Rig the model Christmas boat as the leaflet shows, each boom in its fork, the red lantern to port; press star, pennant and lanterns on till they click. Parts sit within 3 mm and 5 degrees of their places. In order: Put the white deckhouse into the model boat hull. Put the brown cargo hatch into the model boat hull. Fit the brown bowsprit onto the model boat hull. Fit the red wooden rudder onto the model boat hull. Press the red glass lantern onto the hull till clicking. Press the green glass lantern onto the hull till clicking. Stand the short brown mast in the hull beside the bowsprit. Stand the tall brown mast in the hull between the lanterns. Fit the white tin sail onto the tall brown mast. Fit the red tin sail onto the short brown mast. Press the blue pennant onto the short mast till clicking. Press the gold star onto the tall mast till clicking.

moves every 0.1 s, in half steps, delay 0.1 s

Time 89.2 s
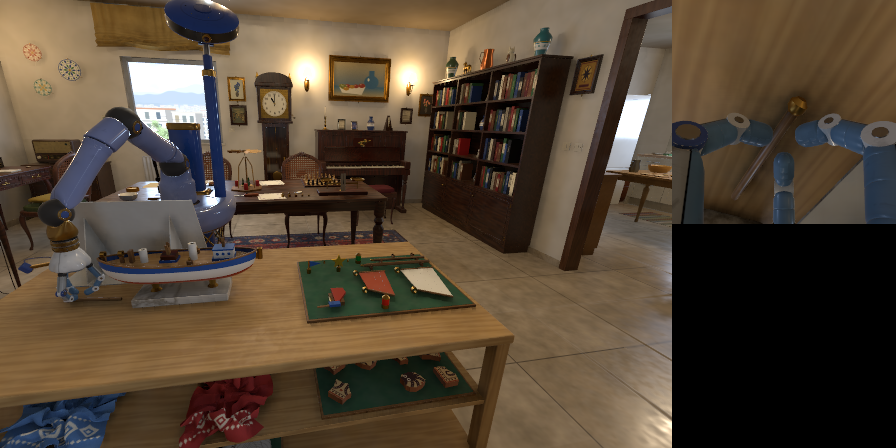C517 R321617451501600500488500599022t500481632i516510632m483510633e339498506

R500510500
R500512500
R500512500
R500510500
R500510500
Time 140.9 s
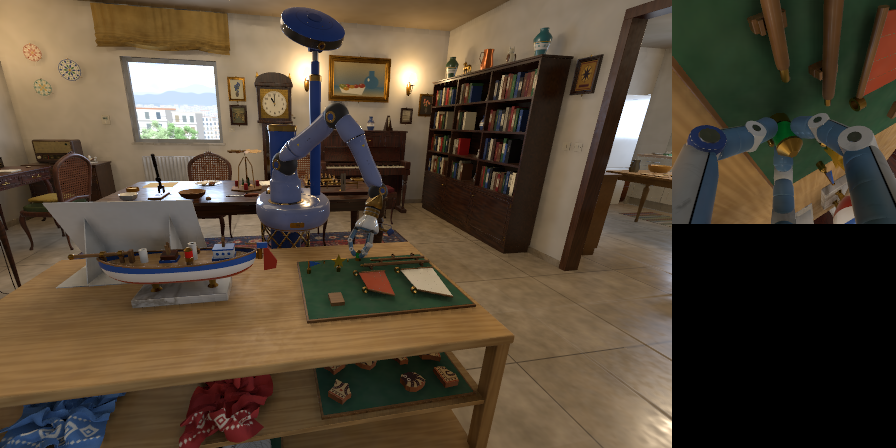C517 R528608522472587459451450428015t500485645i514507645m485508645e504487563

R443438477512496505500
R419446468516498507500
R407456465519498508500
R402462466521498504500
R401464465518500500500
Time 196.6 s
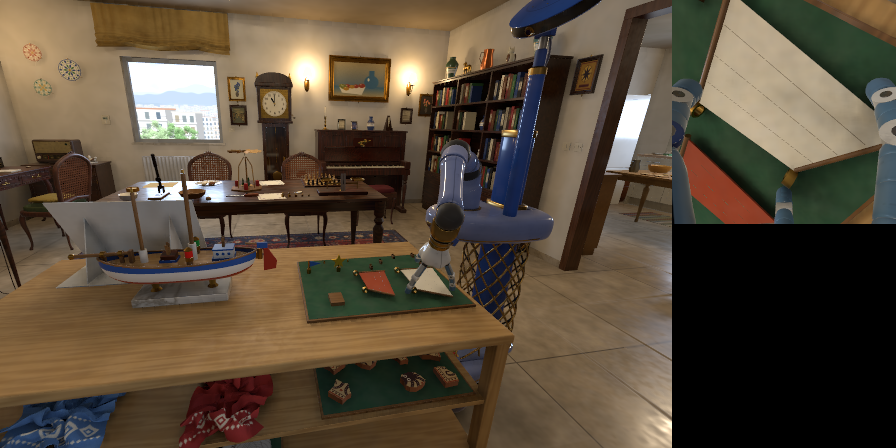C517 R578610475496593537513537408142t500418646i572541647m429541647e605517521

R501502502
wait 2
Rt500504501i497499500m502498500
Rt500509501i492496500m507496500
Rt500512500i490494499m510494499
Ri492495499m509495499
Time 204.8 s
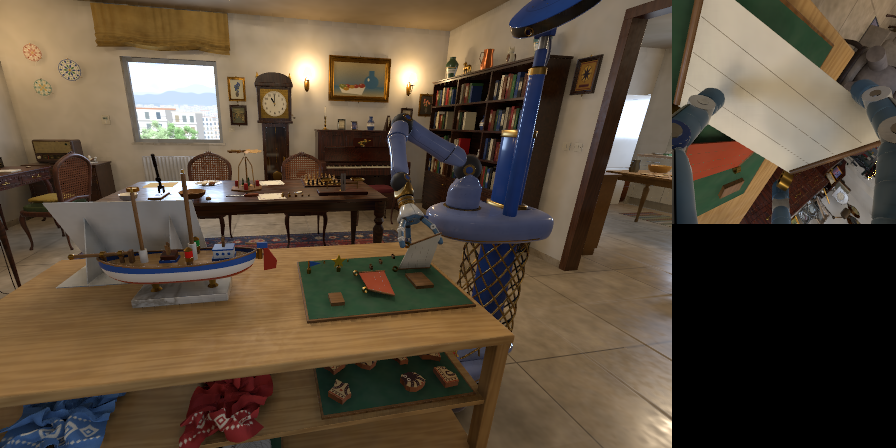C517 R574589497516567428508426433123t500435650i564532649m436532648e573502611

R493480526470500491500
R495474522474500493500
R497472515482498497500
R498474510487498497500
R498480504
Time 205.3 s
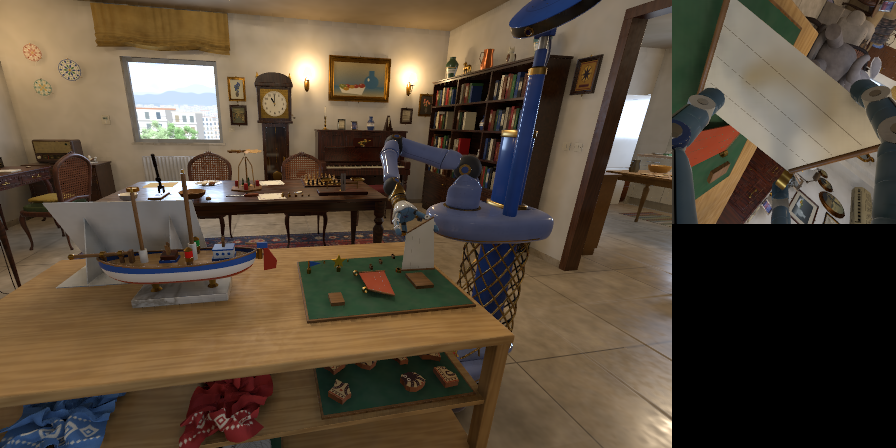C517 R572582503519549415505413451123t500435650i564532649m436532649e574518630

R500484503
hold
hold
hold
hold
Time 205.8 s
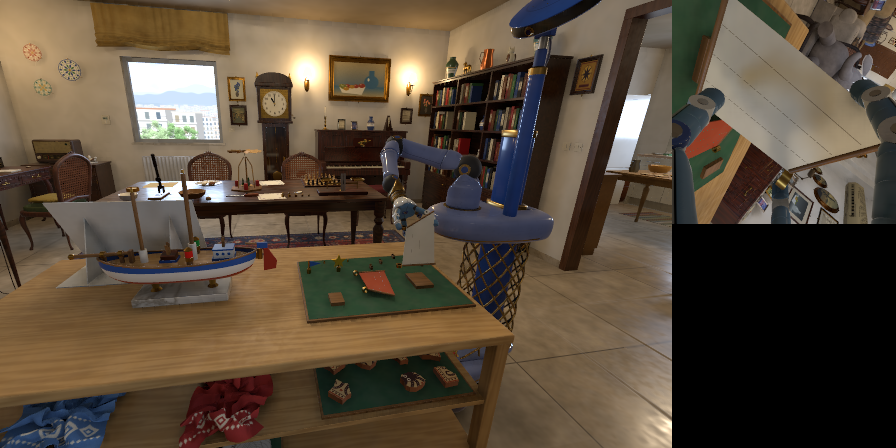C517 R572580503520547414504412453123t500435650i564532649m436532649e575518631

hold
R494494508500504500500
R487486516500506500500
R480478526500510500500
R474474534500512500500
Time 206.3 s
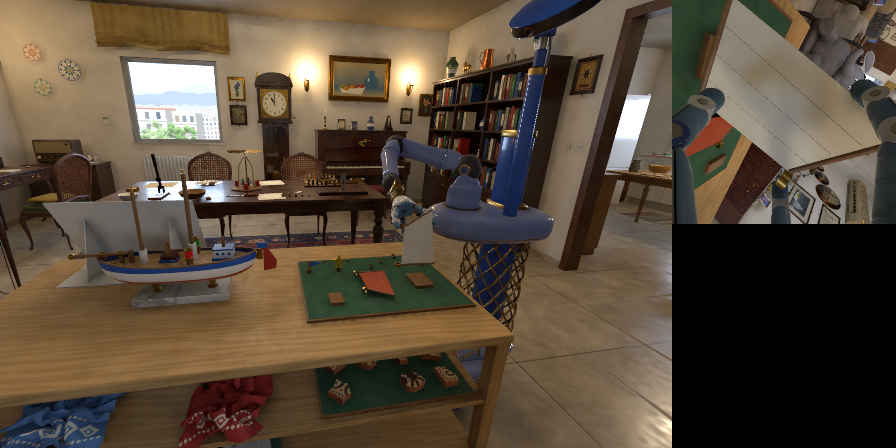C517 R570578506517547414503412452123t500435650i564532649m436532649e577515634

R466466546500516500500
R458458555500520500500
R454454558500520500500
R453454559500520500500
R453454559499522498500
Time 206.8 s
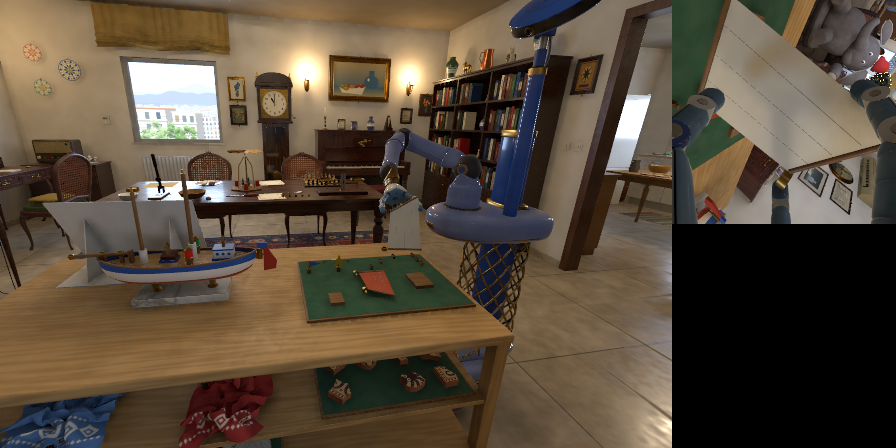C517 R559567519502548412495412452123t500435650i564532649m436532649e589507645

R454454561497522500500
R453454562498522501500
R451454561500522500500
R453454559500522500500
R453454559500522500500
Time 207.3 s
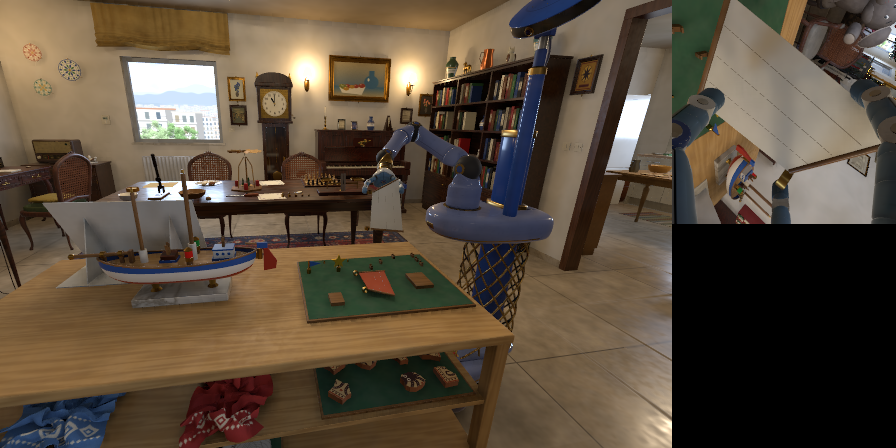C517 R547556534486547413486412454123t500435650i564532649m436532649e601501652

R451454561500522500500
R453454559498522501500
R453454559498522501500
R451454561500522500500
R450454559500522500500
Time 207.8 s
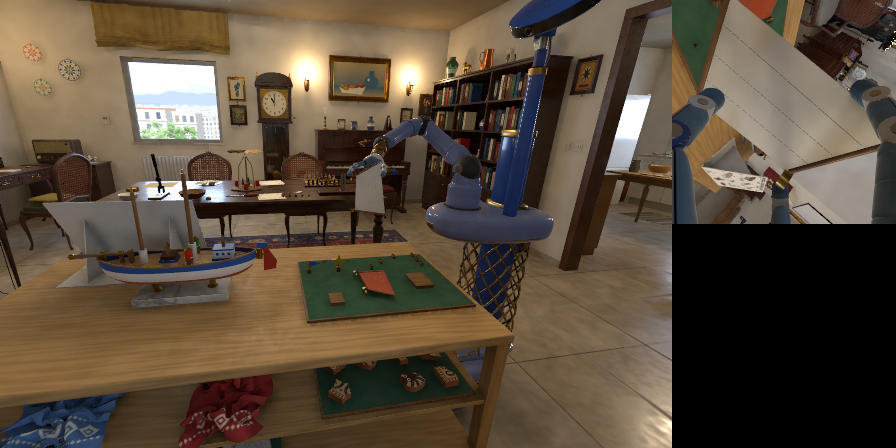C517 R532542552466547419476412459123t500435650i564532649m436532649e614492655

R453454556500522500500
R455456555500522500500
R458460553498520501500
R466466543498516501500
R472472536500512500500
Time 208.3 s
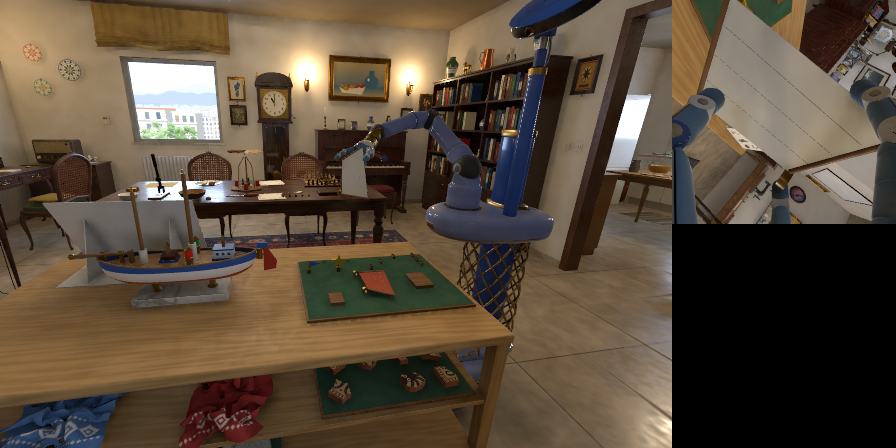C517 R520532566453547426469412464123t500435650i564532649m436532649e619487653

R481480524501510502500e508480488
R487488513501506502500
R494494508500504500500
hold
hold
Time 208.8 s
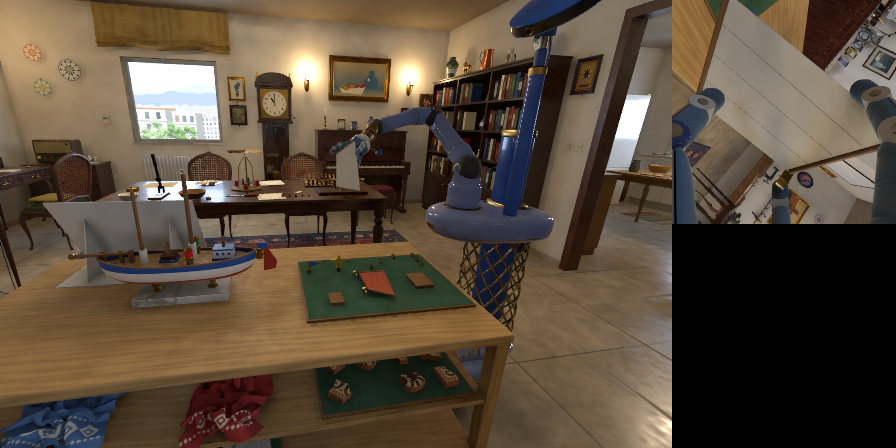C517 R515527573447547430466412466123t500435650i564532649m436532649e621483651

hold
hold
hold
B500499502
B500498503
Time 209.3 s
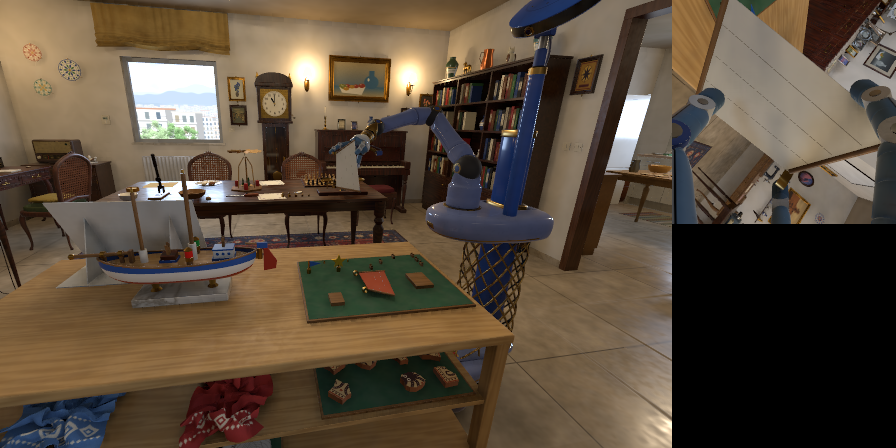C517 R515527572447547430466412466123t500435650i564532649m436532649e621483651

B499498504
B499497505
B499496506
B499496507
B499495508
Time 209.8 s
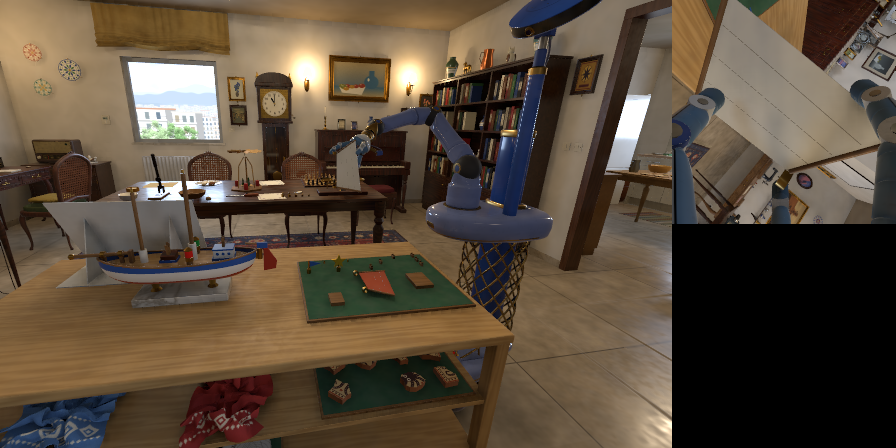C517 R516527571448547429467412466123t500435650i564532649m436532649e620483652

B499494509
B499494509
B499493510
B499493512
B499492513
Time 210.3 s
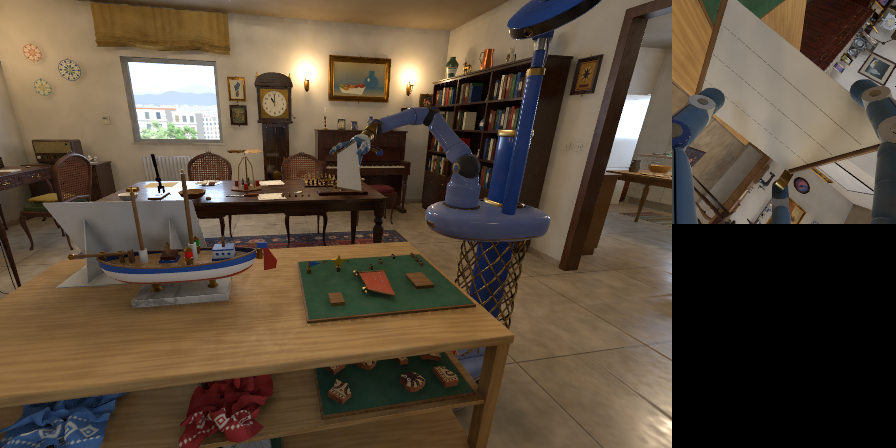C517 R517527569451547427468412464123t500435650i564532649m436532649e618483654

B499492513
B498492513
B498491514
B498490515
B498490516
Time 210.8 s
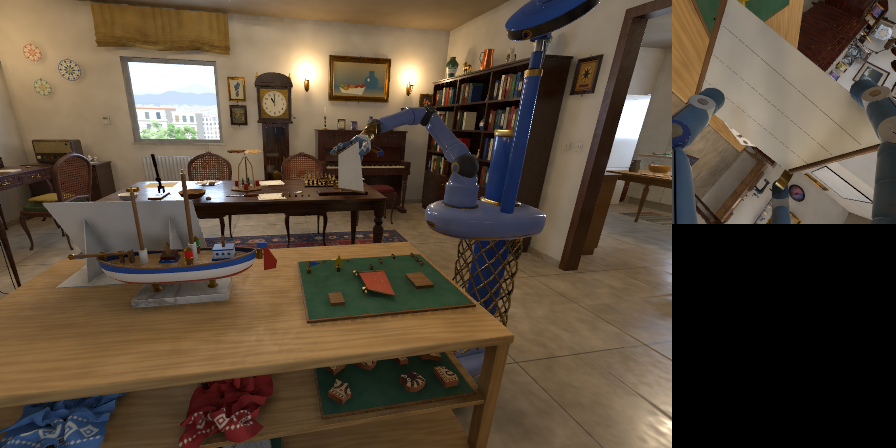C517 R518527567455547424470412463123t500435650i564532649m436532649e614483656

B498490516
B498490516
B498490517
B499489517
B499489517
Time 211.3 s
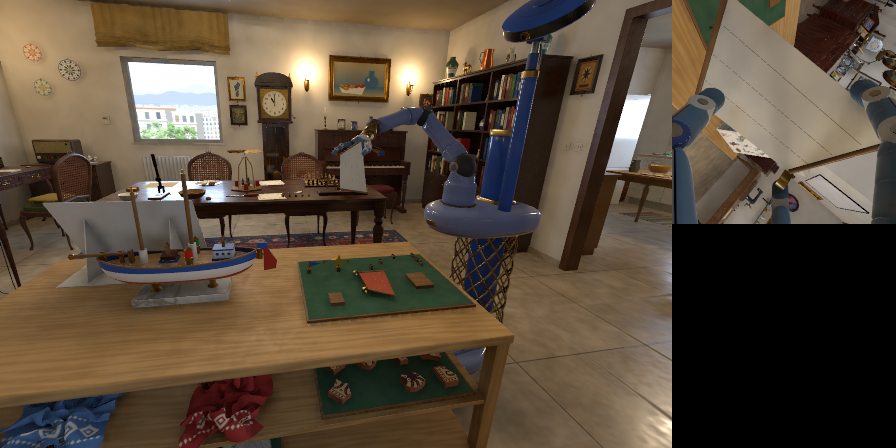C517 R519527564459547422472412461123t500435650i564532649m436532649e611483658

B498489517
B498489517
B498489517
B498490517
B498490517
